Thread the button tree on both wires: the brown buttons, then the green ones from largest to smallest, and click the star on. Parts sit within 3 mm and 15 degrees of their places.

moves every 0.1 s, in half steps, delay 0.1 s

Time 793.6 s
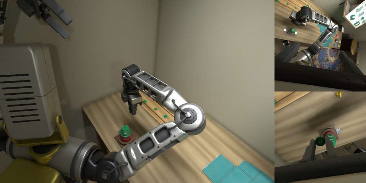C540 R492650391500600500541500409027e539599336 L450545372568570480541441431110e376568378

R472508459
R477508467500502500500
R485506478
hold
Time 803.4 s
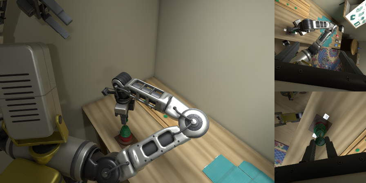C540 R484651380500600500519500598027e542604336 L450545372568570480541441431110e376568378

hold
R503506501500498500500
R503514501500496500500
R500516500
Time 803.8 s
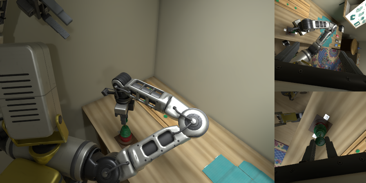C540 R485652380500600500518500598027e542604337 L450545372568570480541441431110e376568378

R500516500
R500518500
R500520500
R500524500
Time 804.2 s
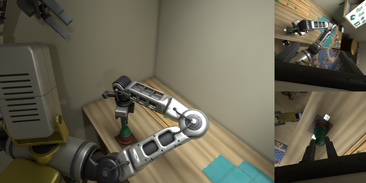C540 R484656380500600500517500598027e542606337 L450545372568570480541441431110e376568378

R500528500
R500526500
R500518500
R500510500
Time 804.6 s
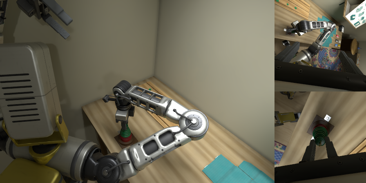C540 R484661380500600500517500598027e543608338 L450545372568570480541441431110e376568378

hold
hold
hold
R500500500500500500510
R500500500500500500505
